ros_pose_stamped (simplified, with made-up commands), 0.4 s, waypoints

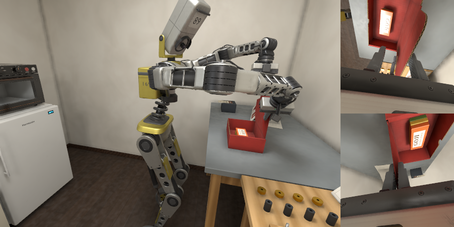R 525 -93 170, 0 65 -76, -100 -1 -1, 6. L 503 21 281, 0 -17 -99, 100 0 0, 50. Base. Camera 279 -882 418, -25 91 -32, 96 27 2
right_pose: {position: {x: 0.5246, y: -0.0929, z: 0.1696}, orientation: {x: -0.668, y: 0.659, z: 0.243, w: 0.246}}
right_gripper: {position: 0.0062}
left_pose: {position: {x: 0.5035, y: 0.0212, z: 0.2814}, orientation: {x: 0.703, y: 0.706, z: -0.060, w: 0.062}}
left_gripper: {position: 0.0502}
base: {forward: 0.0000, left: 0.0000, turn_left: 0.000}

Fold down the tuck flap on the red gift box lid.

right_pose: {position: {x: 0.5252, y: -0.0933, z: 0.1625}, orientation: {x: -0.667, y: 0.662, z: 0.241, w: 0.242}}
right_gripper: {position: 0.0000}
left_pose: {position: {x: 0.4694, y: 0.0209, z: 0.2665}, orientation: {x: 0.703, y: 0.706, z: -0.062, w: 0.061}}
left_gripper: {position: 0.0501}
base: {forward: 0.0000, left: 0.0001, turn_left: 0.000}
